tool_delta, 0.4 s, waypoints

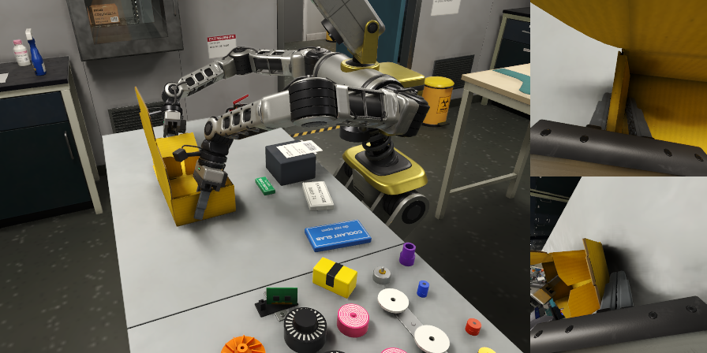R -311 599 1165, 3 70 -71, -29 69 67, 0. L -181 595 839, -30 88 -36, -33 26 91, 27. Base. Camera 623, -1 51 86, 100 2 0

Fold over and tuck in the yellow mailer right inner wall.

R503444493503500501549 L498503507501502499499 B500500500
